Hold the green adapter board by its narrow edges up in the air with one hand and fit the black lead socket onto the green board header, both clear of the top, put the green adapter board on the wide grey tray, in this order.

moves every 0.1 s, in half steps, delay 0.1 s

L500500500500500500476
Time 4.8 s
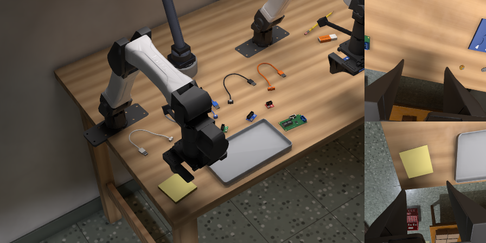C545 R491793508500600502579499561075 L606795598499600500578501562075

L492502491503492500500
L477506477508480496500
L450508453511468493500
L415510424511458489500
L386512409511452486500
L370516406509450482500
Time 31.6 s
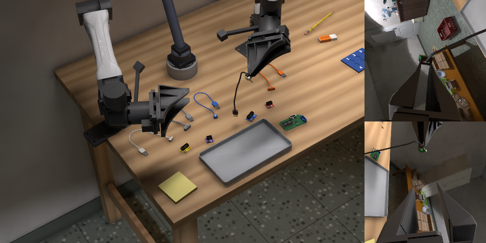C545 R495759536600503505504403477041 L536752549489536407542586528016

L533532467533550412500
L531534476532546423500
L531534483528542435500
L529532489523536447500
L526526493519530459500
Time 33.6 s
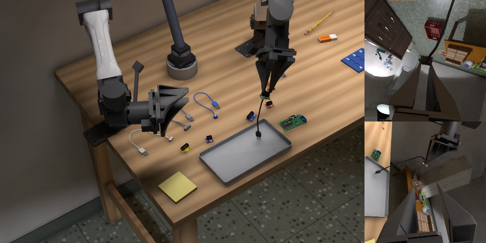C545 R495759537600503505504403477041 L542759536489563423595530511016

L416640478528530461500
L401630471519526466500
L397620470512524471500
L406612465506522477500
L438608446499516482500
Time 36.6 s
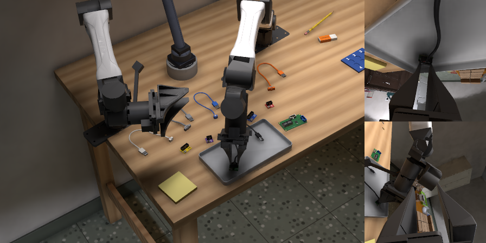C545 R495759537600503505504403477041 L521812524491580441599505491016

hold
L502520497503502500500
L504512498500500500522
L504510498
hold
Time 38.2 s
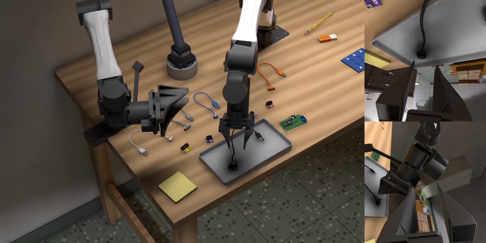C545 R495759537600503505504403477041 L524801534491582443600504491038

L528430598
L521466580
L516488561
L510498539506502499500
hold
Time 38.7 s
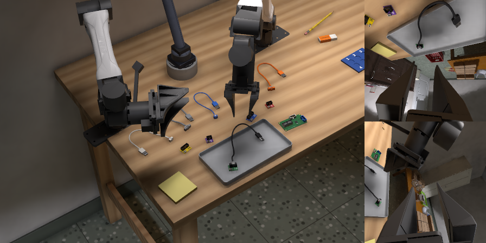C545 R495759537600503505504403477041 L528789547491580441600505492038

hold
L505488514
hold
hold
hold
hold
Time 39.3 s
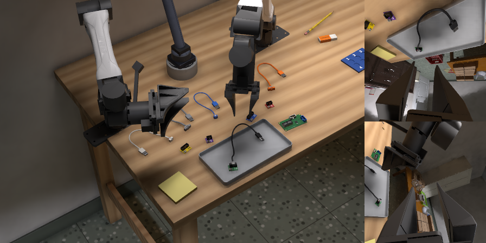C545 R495759537600503505504403477041 L528790548491581442600505492038

hold
hold
hold
hold
hold
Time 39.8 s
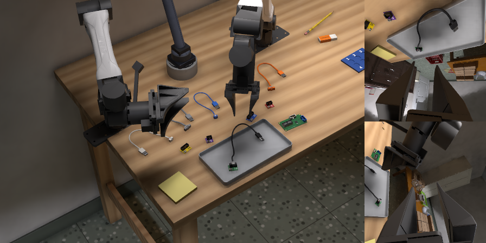C545 R495759537600503505504403477041 L528790548491581442600505492038

hold
hold
hold
hold
hold
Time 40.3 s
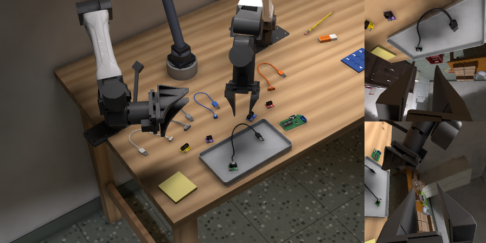C545 R495759537600503505504403477041 L528790548491581442600505492038

done
